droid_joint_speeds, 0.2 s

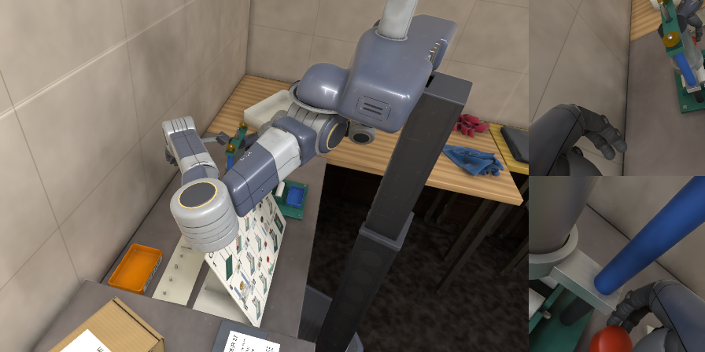R joints 77 23 -95 78 29 -40 -9, 480 -210 842, 0 0 -100, 95 31 0, 37, tips 15 21 124, 23 72 125, 6 73 125, -9 41 57, -21 41 52. L joints 77 79 -104 112 82 -45 -12, 424 217 1078, 0 0 -100, -70 71 1, 38, tips 15 -20 124, 24 -73 126, 6 -74 125, -10 -40 66, -21 -39 60. Torso joints 756. Base. Camera -120 824 1744, 34 -70 -63, -85 -51 10

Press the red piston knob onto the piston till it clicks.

[0.16, 0.11, 0.02, 0.49, 0.02, -0.45, 0.07, 0.78, -0.005, 0.001, 0.001, 0.000, 0.000, 0.000, 0.000, 0.000, 0.000, -0.005, 0.004, -0.002, 0.000, 0.000, 0.000, 0.00, 0.00, 0.00, 0.00, 0.00, 0.00, 0.00, 0.60, 0.000, 0.000, 0.000, 0.000, 0.000, 0.000, 0.000, 0.000, 0.000, 0.000, 0.000, 0.000, 0.000, 0.000, 0.000, 0.000, 0.000, 0.000, 0.00]
